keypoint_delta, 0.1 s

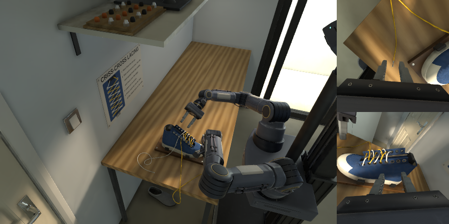R 106 902 950, -57 41 -71, -77 -56 30, 42. L 210 975 699, 0 100 0, -40 0 92, 30. Base. Camera 1047, 0 65 76, 100 0 0

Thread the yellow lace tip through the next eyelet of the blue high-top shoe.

R500500500 L505522504503499495498499506 B500500500
